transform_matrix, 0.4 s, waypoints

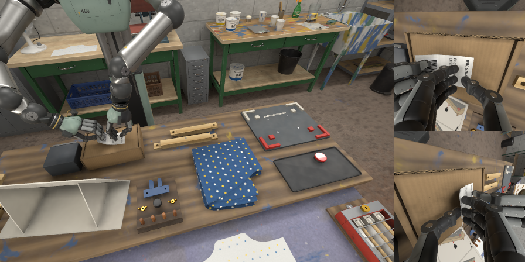R 576 -82 117, -2 70 -72, -2 72 70, 0, tips 0 -4 143, 23 13 147, 0 10 143, -23 13 147. L 578 1 111, 2 -31 -95, -3 95 -31, 6, tips 0 12 145, 23 -10 147, 0 -11 146, -23 -11 147. Base. Camera 1235 211 717, -69 15 -71, 23 97 -1
right matrix: -1.000 -0.020 -0.023 0.576 -0.030 0.716 0.698 -0.082 0.003 0.698 -0.716 0.117; gripper: 0.000; thumb: 0.000 -0.004 0.143; index: 0.023 0.013 0.147; middle: 0.000 0.010 0.143; ring: -0.023 0.013 0.147
left matrix: -0.999 -0.028 0.021 0.578 -0.033 0.949 -0.314 0.001 -0.011 -0.314 -0.949 0.111; gripper: 0.006; thumb: 0.000 0.012 0.145; index: 0.023 -0.010 0.147; middle: 0.000 -0.011 0.146; ring: -0.023 -0.011 0.147
base: 0.000 0.000 0.000

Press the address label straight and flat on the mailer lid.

right matrix: -1.000 -0.020 -0.024 0.576 -0.031 0.716 0.698 -0.082 0.003 0.698 -0.716 0.117; gripper: 0.001; thumb: 0.000 0.003 0.140; middle: 0.000 0.002 0.140
left matrix: -0.999 -0.027 0.021 0.576 -0.033 0.949 -0.314 -0.004 -0.011 -0.315 -0.949 0.095; thumb: 0.000 0.013 0.145; index: 0.023 -0.011 0.147; ring: -0.023 -0.011 0.146
